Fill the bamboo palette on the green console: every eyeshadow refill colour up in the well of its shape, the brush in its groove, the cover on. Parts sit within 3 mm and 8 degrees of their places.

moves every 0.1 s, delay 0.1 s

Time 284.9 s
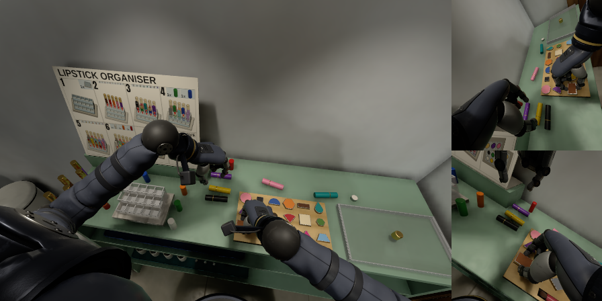C549 R513654309477597500503500600011t515528625i515564625m507544565r490542558l478541553e591620241 L491625331500600500411500455024t515480624i515426625m506456574r490460566l478461559e405613292

hold
Rt501506499i501495499
Rt500502500i500498500
Rt500499500i500501500
Rt500498500i500502500
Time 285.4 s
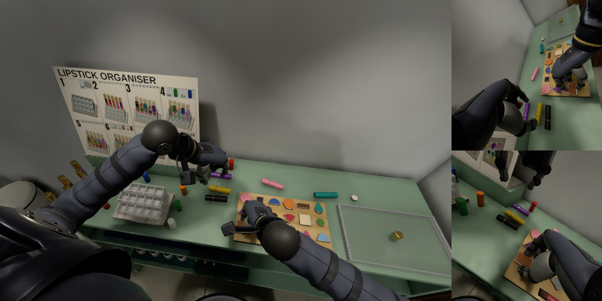C549 R513654309477597500503500600012t515528625i515565626m507544565r490542558l478541553e591620241 L491625331500600500411500455024t515480624i515426625m506456574r490460566l478461559e405613292

Rt500496500i500503500
Rt500495500i500504500
Rt500496500
hold
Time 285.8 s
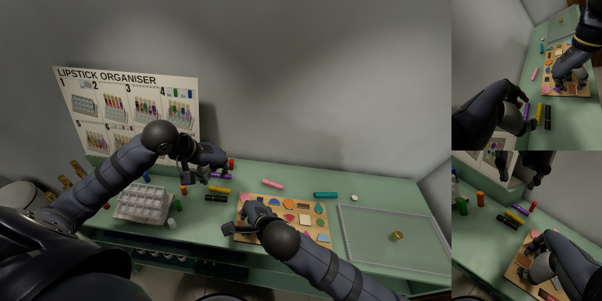C549 R513654309477597500503500600018t515524625i515569626m507544565r490542558l478541553e591620241 L491625331500600500411500455024t515480624i515426625m506456574r490460566l478461559e405613292

hold
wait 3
R504493501500499499500t500499500i500502500m500499504r500500502l500500502
R511487503500497499500m500500506l500500503
R526488507500492498500m499500506r500497504l500500503
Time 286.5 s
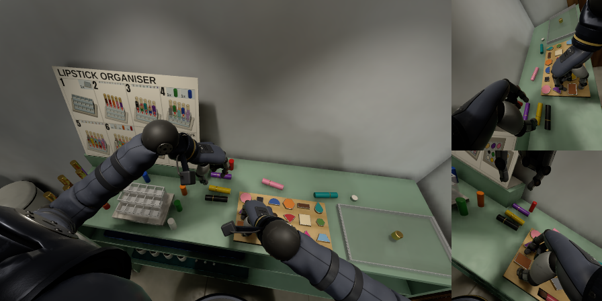C549 R513653310478597500503500600020t515522625i515570626m507544566r490542558l478541554e591620242 L491625331500600500411500455024t515480624i515426625m506456574r490460566l478461559e405613292

R541493511500487497500m499500505r500498504
R549495513500485497500m500500502r500499504l500500502
R552496514500484497500m500500502r500501503e540465494
R553497514501484497500r500500502e537464493
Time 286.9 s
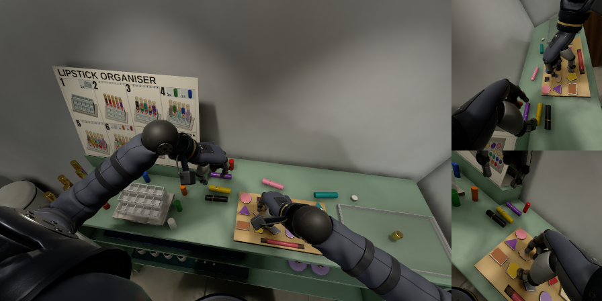C549 R529650314482598497486500599021t515522625i515572626m506543573r490540563l478540557e605610241 L491625331500600500411500455024t515480624i515426625m506456574r490460566l478461559e405613292

R553498514501484497500r500500502l501500501
R552499514501484497500
R552499514501484497500
R553499513502484497500l500499501
